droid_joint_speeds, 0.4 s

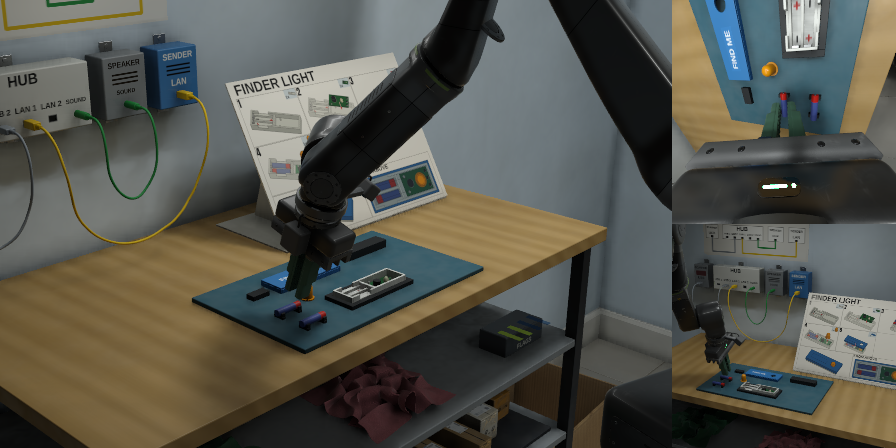R joints -39 50 85 -17 27 125, 584 300 54, 32 8 -94, -90 -29 -33, 10. Torso joints 452. Camera -533 878 602, 82 -47 -34, -50 -87 0

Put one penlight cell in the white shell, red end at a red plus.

[-0.02, 0.02, 0.00, -0.01, -0.06, 0.04, 0.91, 0.000]
